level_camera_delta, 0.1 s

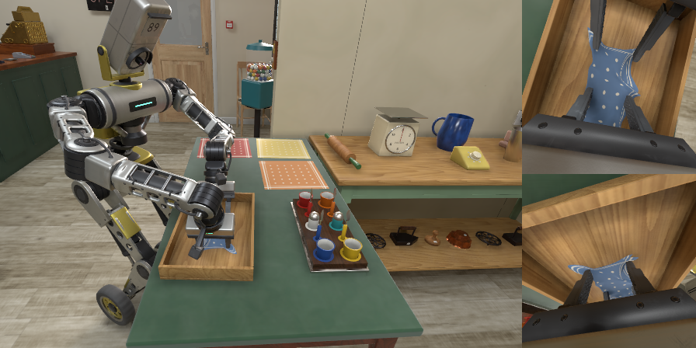R -101 521 588, 0 91 41, -100 0 -1, 61. L -110 521 678, 3 90 -43, -100 0 -7, 57. Base. Camera 543, 2 46 89, 100 -4 0

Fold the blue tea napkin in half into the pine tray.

R496525488497500504501 L499525497504500501503 B500500500
